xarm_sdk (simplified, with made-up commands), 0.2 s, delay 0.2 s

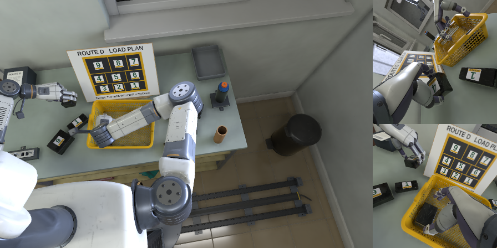R 423 67 107, -7 33 -94, 99 -8 -10, 84, tips 15 -3 124, 24 96 126, 6 96 125, -10 40 66, -21 39 60. L 607 220 109, 23 -26 -94, 8 97 -24, 53, tips 15 -13 124, 23 -81 125, 6 -81 125, -10 -43 56, -22 -41 51. Base. Camera 46 -255 1052, 35 -6 -93, -15 -99 1
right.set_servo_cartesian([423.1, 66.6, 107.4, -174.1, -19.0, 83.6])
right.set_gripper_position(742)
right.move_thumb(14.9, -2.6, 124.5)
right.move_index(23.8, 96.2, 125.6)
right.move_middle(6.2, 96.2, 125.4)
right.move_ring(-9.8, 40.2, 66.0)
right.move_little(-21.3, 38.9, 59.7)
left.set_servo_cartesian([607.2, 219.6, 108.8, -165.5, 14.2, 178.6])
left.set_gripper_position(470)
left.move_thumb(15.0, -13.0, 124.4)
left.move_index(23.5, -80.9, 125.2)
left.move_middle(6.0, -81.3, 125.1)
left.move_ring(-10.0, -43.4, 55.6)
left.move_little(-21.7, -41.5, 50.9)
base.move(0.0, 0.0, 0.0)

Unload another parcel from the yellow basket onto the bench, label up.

right.set_servo_cartesian([423.1, 66.4, 107.5, -174.1, -19.0, 83.6])
right.set_gripper_position(741)
right.move_thumb(14.9, -2.0, 124.5)
right.move_middle(6.1, 96.7, 125.3)
right.move_ring(-9.9, 41.1, 66.0)
right.move_little(-21.0, 38.8, 59.7)
left.set_servo_cartesian([616.0, 246.6, 60.4, -178.8, 18.6, 172.6])
left.set_gripper_position(341)
left.move_thumb(16.3, -39.1, 119.5)
left.move_index(22.4, -66.4, 123.2)
left.move_middle(6.3, -67.9, 122.1)
left.move_ring(-10.1, -43.7, 55.3)
left.move_little(-21.3, -41.5, 50.9)
base.move(0.0, -0.1, 0.0)
